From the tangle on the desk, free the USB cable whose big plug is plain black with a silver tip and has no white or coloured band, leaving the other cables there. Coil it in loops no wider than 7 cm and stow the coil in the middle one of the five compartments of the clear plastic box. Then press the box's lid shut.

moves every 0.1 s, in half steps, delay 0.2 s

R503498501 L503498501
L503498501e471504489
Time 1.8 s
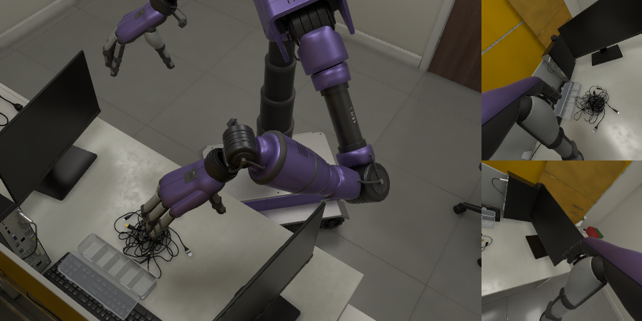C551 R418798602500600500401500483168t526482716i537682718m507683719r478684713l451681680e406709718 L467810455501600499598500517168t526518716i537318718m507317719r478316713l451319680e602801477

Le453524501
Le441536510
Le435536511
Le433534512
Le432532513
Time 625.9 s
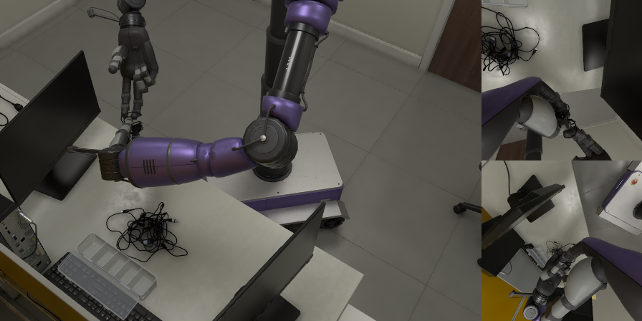C551 R408790561499496400512599496168t526481716i541668722m511684720r483571615l463568605e407681728 L412821548500507600496400507000t528435718i540409717m511410716r482425598l461427589e529738462

Ri500503499
Ri500499501 L506510483t502470490i498506498
Ri500505500m500498500 Li498508497m500507497
Ri500509498m500501500 Lt502476491i498507497m500506497
Ri500510497m500503500 Lt502477492
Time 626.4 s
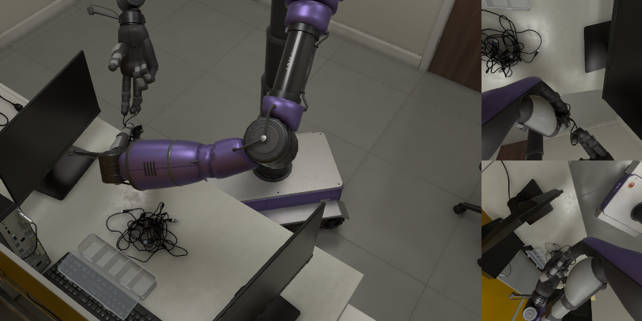C551 R408790563499499400512599499165t526481716i541672721m512672720r483571615l463568605e406678728 L413823545500507600496400507000t527430717i541408718m510409717r482425598l461427589e529738462

Rm500505500 Lt501478493i498507498m499506498
Rm499506500 Lt501485495i499504499m500503499r499499498l500499499
Rm499506500 Lt500490497i500503500m500501500
R504498500m499505500 Lt500489497m500502500r500499499
Rm500504499
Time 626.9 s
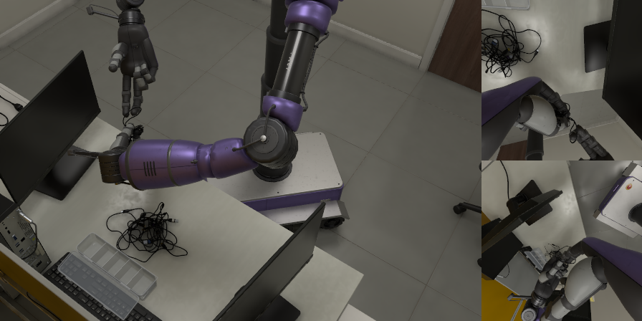C551 R408791563499500400512599500168t526481716i541682719m511680720r483571615l463568605e406677727 L413823545500507600496400507000t527430717i541407719m511408717r482424597l461426588e529738462

Li499504498r500500501l501501501
Lt500489496i499505498m500504498
hold
Ll501500500
hold
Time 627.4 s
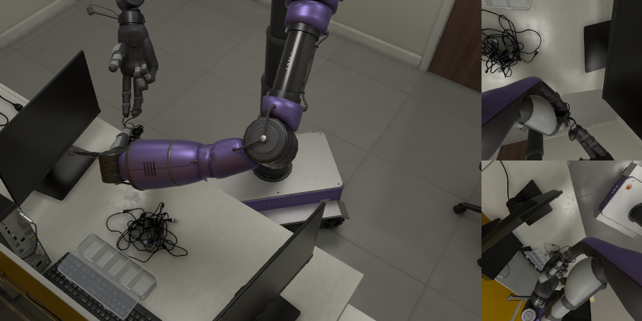C551 R408791563499500400512599500168t526481716i541682719m511684719r483571615l463568605e406677727 L413823545500507600496400507000t527429717i541406719m511407718r482425598l461427589e529738462

R506496499501500502500
R511496499500500509500e501504486
R519494496500500516500m500499501e502486467
R524494494498500522500e505476451
R525492495499500526500e507470443
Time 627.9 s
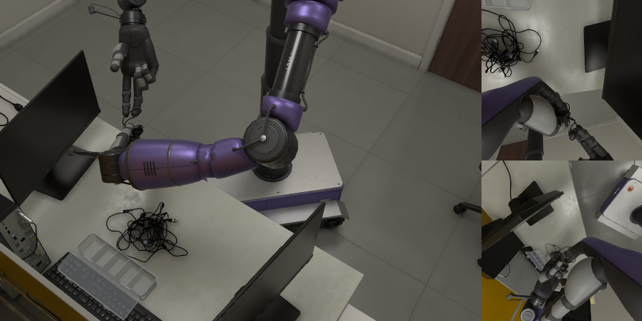C551 R410791563500500400506600499168t526481716i541682719m511684719r483571615l463568605e406673723 L413823546500507600496400507000t527429717i541407719m511407718r482425598l461427589e529738462

R524494498499500528500e510474440 Lt500487496m499505498
R526498501501502527500e511488450 Lt500489497m499504499e470510517
R527496499499502526500e507510467 Lt500487496
R528500501500502525500e503522477 Lt500489497
R525500500499502526500m500500499e502532487 Lt500489496
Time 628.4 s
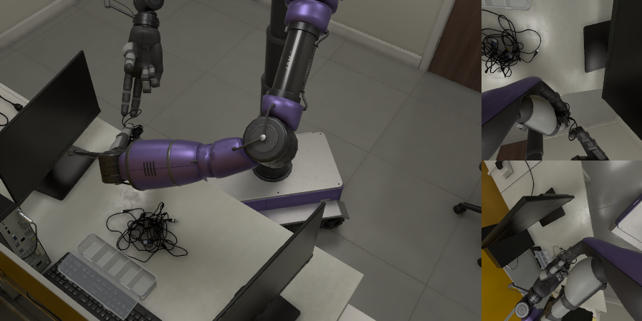C551 R416790563500498400478597498168t526481716i541682719m511683720r483571615l463568605e409664707 L413823545500507600496400507000t527429717i541406719m510407718r482425598l461427589e529737462

R525502500499502526500e502544495
R525502500498502524500e499554503 Le471514518
R525502500496502525500m500499500e499562507 Lt500487496i499506498m500505498
R526510501498502524500e500570512 Lt501485495i498507498m500506498
R524504498496502525500e499572519 Lt500486496i498506498m500505498
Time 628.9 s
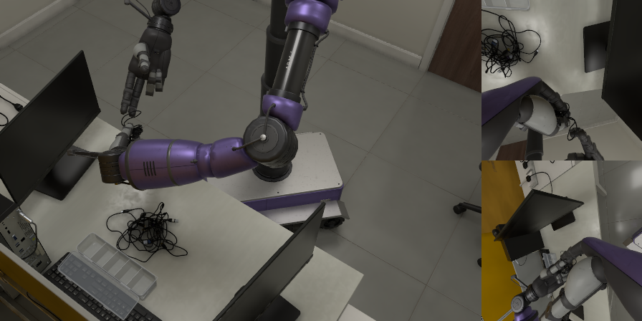C551 R422791563500498400454588498168t526481716i541682719m511683719r483571615l463568605e410671702 L413823546500507600496400507000t527429717i541407719m511407718r482425598l461427589e529737462

R522506499496502525500e502576520 Lt500489496i499505498m500504498
R523512501496502525500e504584523
R522512502496502525500e506586527
R522512502496502525500e508586527 L503498501
R521512500496502525500e513588527
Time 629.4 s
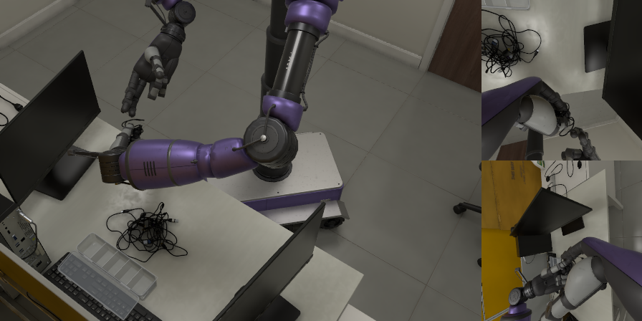C551 R427793563500496400433574497168t526481716i541682719m511683719r483571615l463568605e411688705 L413823545500507600496400507000t527429717i542407719m511408718r482425598l461427589e529737462

R521516500496502525500e516590528
R519516501496502525500e520590528
R517518502496502525500e522586527
R517516502494502526500e525582525
R517518502496504525500m500501500e530584525
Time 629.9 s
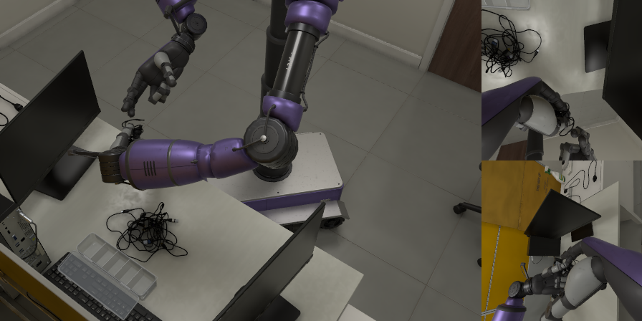C551 R431798563500495400416554497168t526481716i541682719m511683719r483571615l463568605e416710710 L412823545500507600496400507000t527429717i542407719m511408718r482425598l461427589e529737462

R516518500496504525500e533580525
R514522501496502525500e534576524
R513520502496502525500e534572524
R513522502498504524500e537570521
R512518500498504522500e535564522
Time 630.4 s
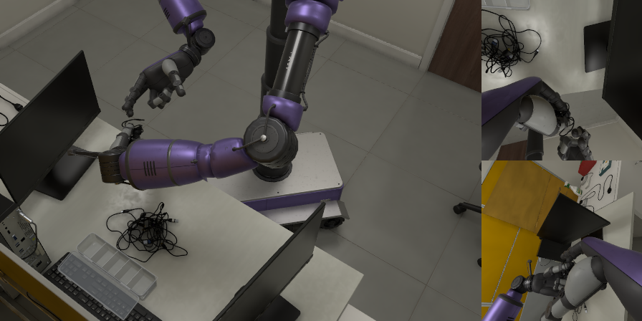C551 R434803562500492400405531497168t526481716i541682719m511683719r483571615l463568605e424730715 L412823545500507600496400507000t527429717i542407719m511408718r482425598l461427589e529737462

R509514500498502517500e532554521
R505510502499502510500e519530514
Re507510505
R503498501
hold
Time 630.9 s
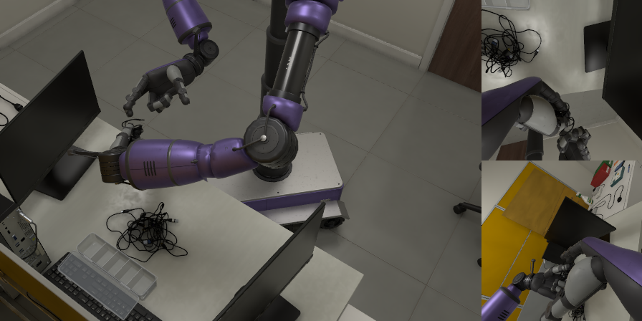C551 R435805563499491400402520499168t526481716i541682719m511683719r483571615l463568605e431742719 L412823546500507600496400507000t527429717i542407719m511408718r482425598l461427589e529737462

hold
hold
R503498501
R501500502
hold
hold
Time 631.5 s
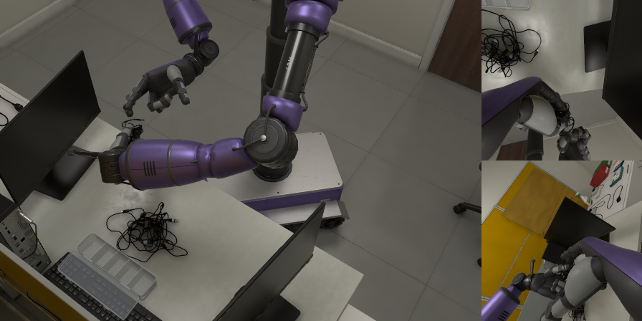C551 R435806563499491400402521499168t526481716i541682719m511683719r483571615l463568605e431742719 L413823545500507600496400507000t527429717i542407719m511408718r482425598l461427589e529737462

hold
R506498515e501508527 L502496499498500501500
R510498534499498498500e507520558 L503496498496500500500
R510500559498496497500e514528591 L505492497494498497500
R512500576497496495500e522532614 L505490497491496496500
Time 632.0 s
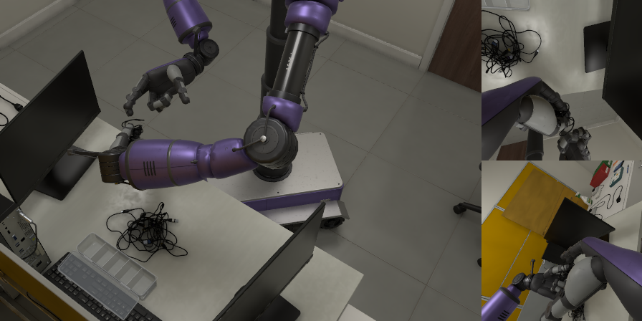C551 R436806567500491400402522498168t526481716i541682719m511683719r483571615l463568605e432744725 L413823545500509600496401509000t527429717i542407719m511408718r482425598l461427589e529737461

R514502586499498498500e524528613 L504490491487498501500
R514498591498502505500e517512591 L505490488481502504500
R515494588501508513500e510504568 L500486488477508508500t500487496m500505498
R516492585502512520500e512506550 L498486492475514512500t500485495i498507498m499506498
R516490578503516521500e516510541 L499488494473518513500t501482494i498508497m499507497
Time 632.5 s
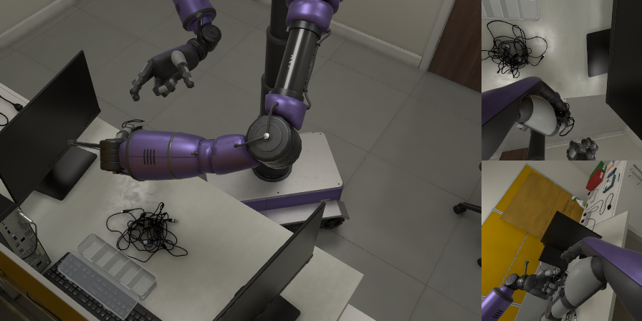C551 R438805587498494400402520500168t526481716i541682719m511683719r483571615l463568605e437749751 L413821543500523597498403523000t527429717i542407719m511407718r482425598l461427589e530731457

R512486571502516524500e517510534 L499486494471518514500t501480493i498510497m499509496
R515486563501516522500e516510528 L499488494471520514500t501477492i498511496m500510495
R513488559501514522500e515510523 L500490496473520513500t502475491i497512496m499511495
R512486550502514520500e515510519 L498490497473518513500
R508488543502514520500e514510513 L498488497473518513500
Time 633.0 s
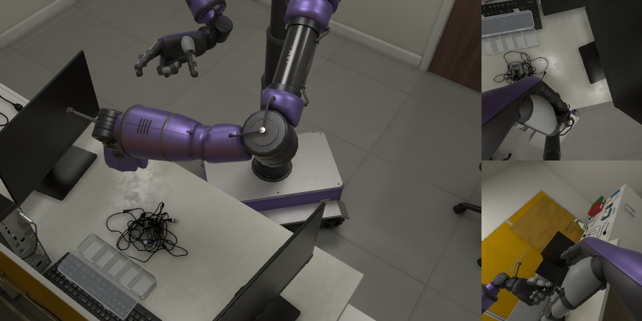C551 R441803606485500401401499515168t526481716i541682719m511684719r483571615l463568605e442752762 L413820540512548587516413546000t528428717i542407719m511408718r482425598l461427589e527724454

R511490533501512518500 L501490497473518513500i497512495
R508494523500512516500 L502490499472518511500t502475491
R507496512501510513500 L503494498472518511500
R505498504501508511500 L502492499472516511500
R504496500499506507500 L506494499471516509500
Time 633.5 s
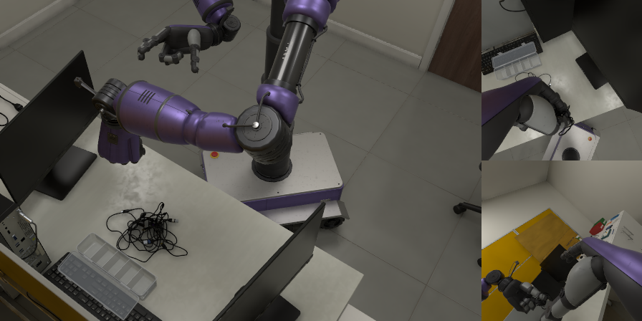C551 R442801615473501404405482526168t526481716i541682719m511684719r483571615l463568605e446756764 L412819537518573566537433564000t528427717i541406719m510408719r482425598l461427589e523720454

R503498498498504505500e510510501 L504494500470516508500
Re516510512 L505496497470516508500
Re512506516 L505496497470516508500
R504498503499498498500 L505494497471518509500
R505500502 L508498498471520509500
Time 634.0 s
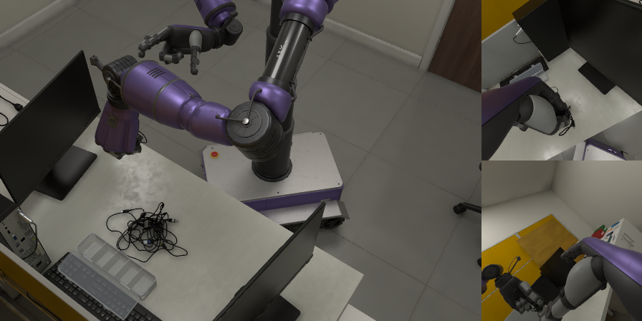C551 R441800614471500404406479528168t526481716i541682719m511684719r483571615l463568605e451759765 L413819534518590539552457574000t528426717i541406719m510408719r482425598l461427589e517719455

R501500502500498496500 L507498496473522508500
R501500502499496494500 L509498495475522509500m500512494
L509498495480524509500e482498508
R503498501499498498500 L509502495483528510500i497514495
R502498499499498498500 L505502493485530511500
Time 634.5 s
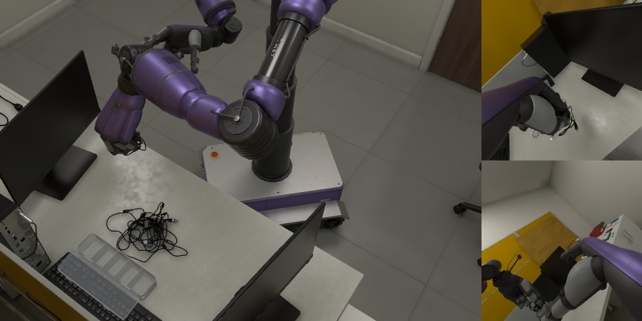C551 R442800615474500404405483526168t526481716i541682719m511684719r483571615l463568605e450758767 L414819531514598513571481568000t528426717i542406719m511408719r482425598l461427589e514719457

R502500499 L503504494491532512500
L503504494494532510500
L502504492496534509500
L502506492499534510500
L502506492501534511500
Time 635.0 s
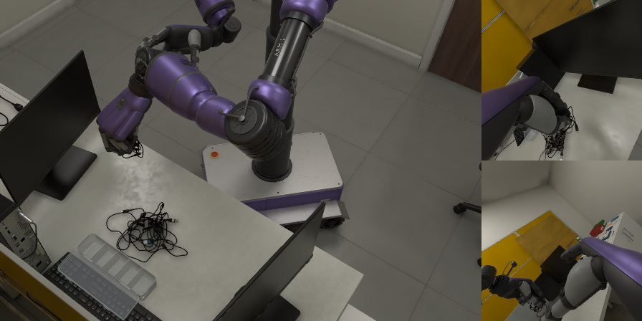C551 R441801614474500403405484525168t526481716i541682719m511684719r483571615l463568605e450758767 L413820528507600501590493543000t528426717i542406720m511408719r482425598l461427589e520716453

L504504491500534509500e522478483
R503498501501500502500 L504502491502534508500e519476485
L503500494504534507500e519476485
R503498501501502502500 L503500494504534507500
L505500493503534505500
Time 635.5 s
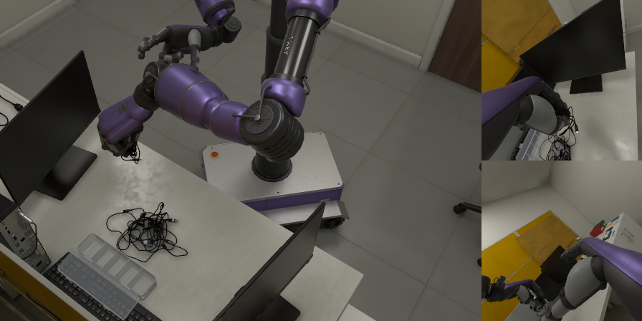C551 R441801615474500403405483525168t526481716i541682719m511684719r483571615l463568605e450758767 L412822526501600499599499511000t528425717i542406720m511408719r482425598l461427589e529709447

L505498493504534503500
R503500501 L505498493504534503500
L503496494504534503500
L503496494503534501500
L504496495503534501500
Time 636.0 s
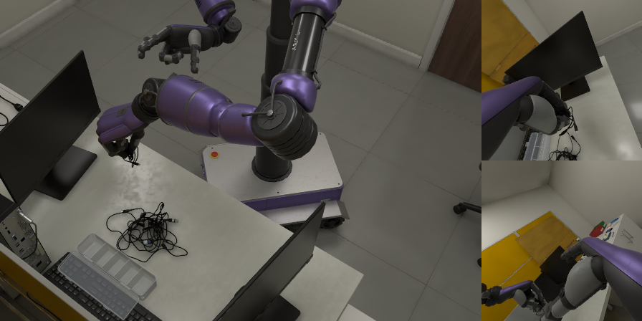C551 R441801615473500404405483526168t526481716i541682719m511684719r483571615l463568605e450758767 L413822525500600499598500481000t528425717i542406720m511408719r482425598l461427589e535702443

L502498495503534501500e470476500
L502496495503532501500
L500494496502528499500
L501496497502524499500
L502496499502518499500
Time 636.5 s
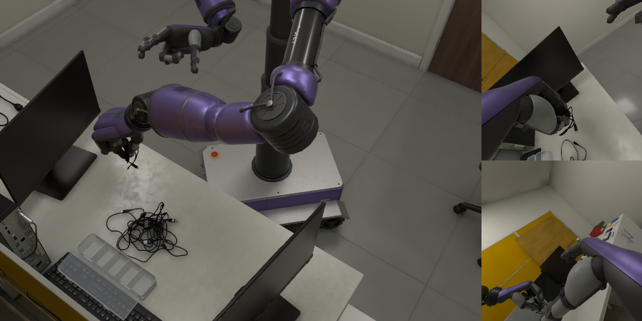C551 R441801615473500404405483526168t526481716i541682719m511684719r483571615l463568605e450758767 L413822523500600499587500450000t528425717i542406720m511409719r482425598l461427589e533694442

L502498499502510499500
hold
L503498501
Lt500479492i497513495m499510495
Lt500483494i497511496m499508496
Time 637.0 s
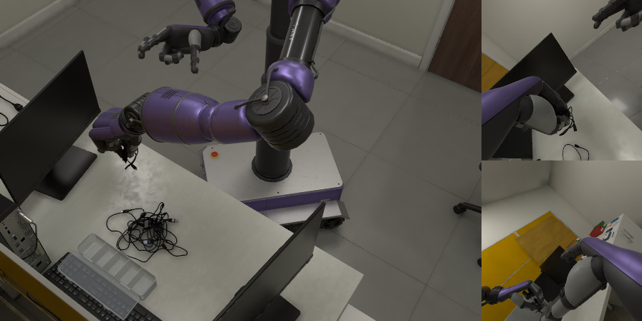C551 R441801615473500404405483526168t526481716i541682719m511684719r483571615l463568605e450758767 L413822523500600500582500442000t528425717i542406720m511409719r482425598l461427589e531692442

Lt499489496i498508497m499505497r500499499l501499499
Lt499491497i498507498m500504498
Ll501500500
L506500503
Lr499500500
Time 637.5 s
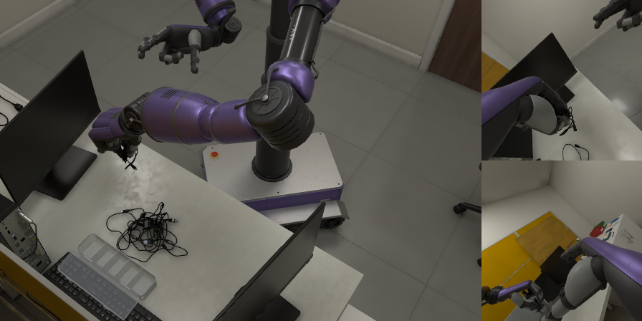C551 R441801615473500404405483526168t526481716i541682719m511684719r483571615l463568605e450758767 L413822523500600500582500443000t528426717i542406720m511409719r483424597l461426588e531692442

hold
Lt499489496i498508497m499505497
Lt499491497i498507497m499504498
hold
hold
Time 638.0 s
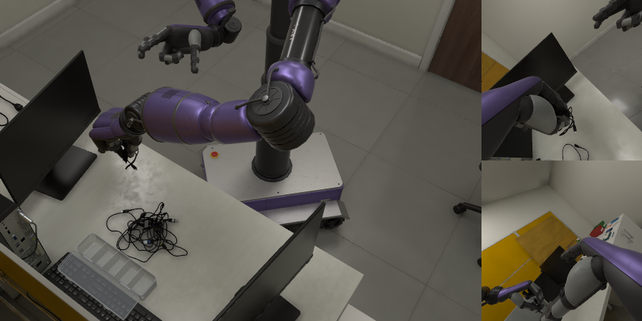C551 R441801615473500404405483526168t526481716i541682719m511684719r483571615l463568605e450758767 L413822523500600500582500443000t528426717i542406720m510409719r482424597l461426588e531692442

hold
L507502487500490500500
L511506471500478500500
L518510458500470500500t499490496i498508497m500505497
L520512454501466502500t500487496i498510497m500506497
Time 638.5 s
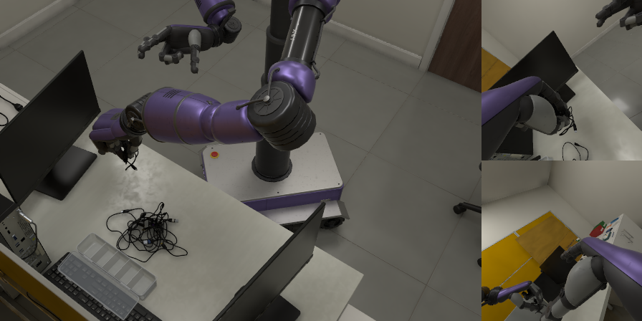C551 R441801615474500404405483526168t526481716i541682719m511684719r483571615l463568605e450758767 L414823519501600500588500452000t528426717i542405720m510409719r482424597l461426588e534692441

L521512452499466503500t500484494i497511496m500508496e514516501
L519514453498466501500t500482494i497512496m500509496e510516501
L519512453498466501500t501479492i497513495m499510495e506518503
L519514453499466498500t501476491i497514495m499511495
L518512451498464501500m499511494
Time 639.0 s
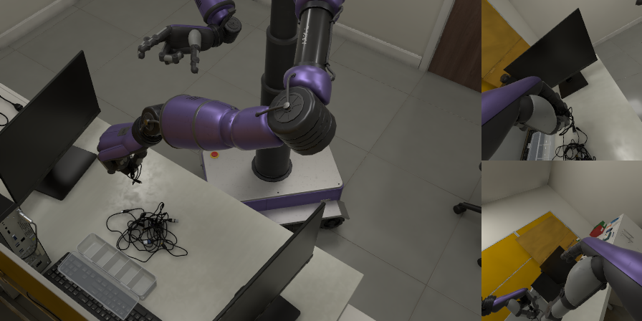C551 R441801615474500404405483526168t526481716i541682719m511684719r483571615l463568605e450758767 L418826507500600501598500480000t528426717i542406720m511409719r482424597l461426588e544694440

L518512451498464501500
L518512451497466499500
L518512451497466499500
L518514451497466499500
L518512451497466499500
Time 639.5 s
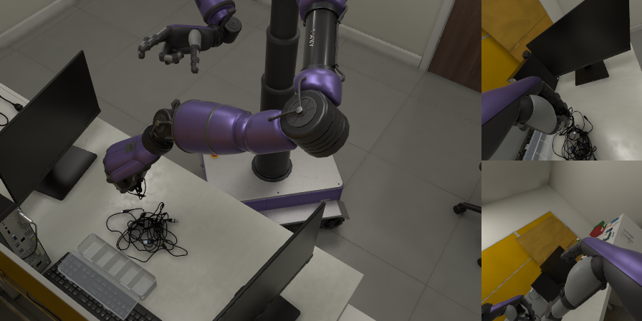C551 R441801615473500404405483526168t526481716i541682719m511684719r483571615l463568605e450758767 L422829492499600501599500516000t528425717i542406720m511409719r482424597l461426588e550696439

L518512451497466499500
L519512453497464499500
L518512454497464499500e473524508
L516512454497468499500e470520508
L513508461497474499500
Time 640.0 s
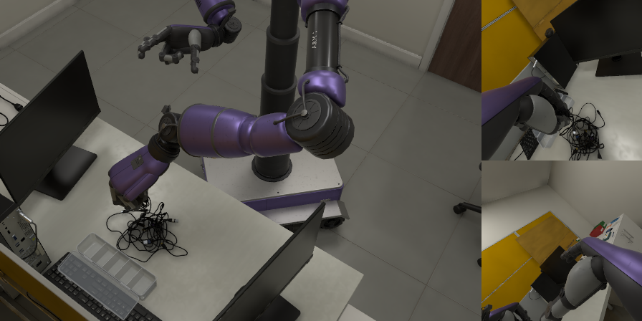C551 R441801615473500404405483526168t526481716i541682719m511684719r483571615l463568605e450758767 L426833479499600501588501548000t528425717i542406720m511409719r482424597l461426588e552698440

L512506473498482497500
L509504488498490497500
hold
L501498502
Lt500482494i497511496m499509496
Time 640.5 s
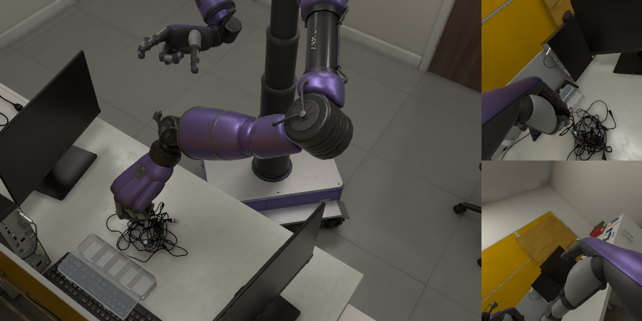C551 R441801615473500404405483526168t526481716i541682719m511684719r483571615l463568605e450758767 L427834474500600501582500557000t528425717i542406720m511409719r482424597l461426588e552698440

Lt500489496i498508497m500506497r500499499l501500499
Lt499491497i498507498m500505498r500500499l501500500
hold
L502498499
Li498507497
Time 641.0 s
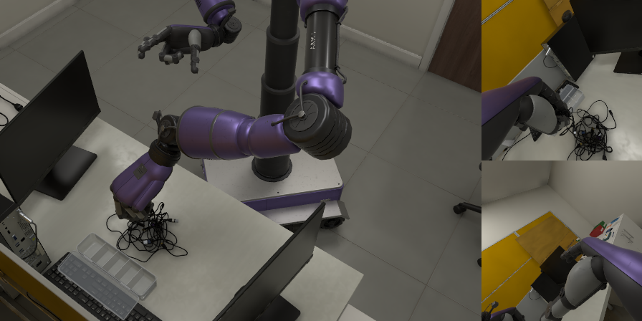C551 R441801615473500404405483526168t526481716i541682719m511684719r483571615l463568605e450758767 L427834474500600500582500557000t528426717i542406720m511409719r482424597l461426588e551698440

Lr500500501
hold
Lt499490497
hold
hold
